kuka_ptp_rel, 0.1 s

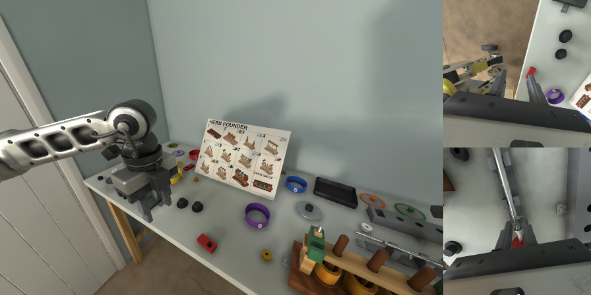R joints 99 64 -121 67 -74 70 -77, 475 -493 42, 2 4 -100, 97 -25 0, 21. L joints 93 63 -75 128 -77 103 -39, 329 230 201, 0 0 -100, 96 -27 0, 43. Torso joints 372. Base. Camera 129 23 477, 87 23 -44, 26 -97 0

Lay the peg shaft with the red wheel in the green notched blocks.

R: PTP_REL {A1 -0.22, A2 -0.10, A3 -0.01, A4 -0.01, A5 0.00, A6 -0.19, A7 0.11}
R: GRIP(0.4)
